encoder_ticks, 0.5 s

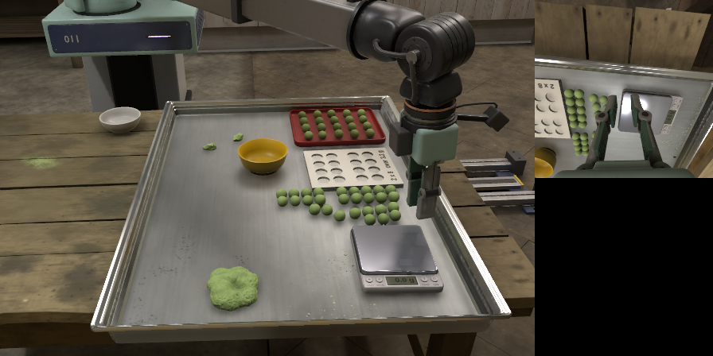R joints -38 89 238 216 3 -87 -59, 769 580 64, 0 7 -100, 99 12 1, 22. Torso joints 253. Camera 1375 340 494, -85 3 -53, 4 100 -2
1614,3063,238,216,2085,1060,1379,22,253

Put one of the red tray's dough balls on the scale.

1558,3060,179,158,2147,1079,1294,22,253
